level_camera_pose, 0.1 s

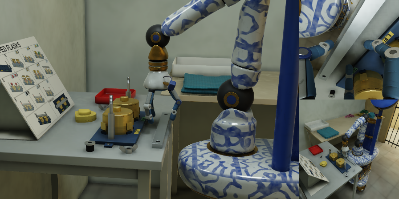R 35 372 1307, 3 100 -1, -100 3 8, 69, tips 0 -43 147, 36 21 147, -37 21 147. Base. Camera 420, 0 24 97, 100 -2 0
R509593577503600499400503508069t500500500i500500500m500500500 B500500500

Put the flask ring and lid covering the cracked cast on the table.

R503581575503600500401503490099t500483500i515509500m486508500
